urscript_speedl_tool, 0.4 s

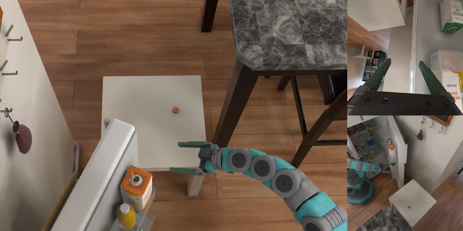R 79 1266 494, -80 55 24, -29 -1 -96, 80. Camera 2118, 5 89 45, 100 -5 0

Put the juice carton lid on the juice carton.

speedl(in_tool([0.090, -0.182, 0.138, 0.25, 0.01, 0.17]), a=5)
rq_move(0)
